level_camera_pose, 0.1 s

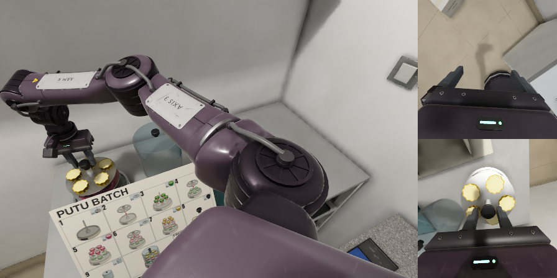R -408 533 424, 0 100 0, -97 0 -24, 42. L -563 665 -123, -10 99 4, 40 0 92, 110. Base. Head -66 45. Camera 749, 0 70 71, 100 0 0
R398633356500600500403500476042 L359666219490599504540500592110 B500500500 E500500

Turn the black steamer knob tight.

R398633356500600500403500475047
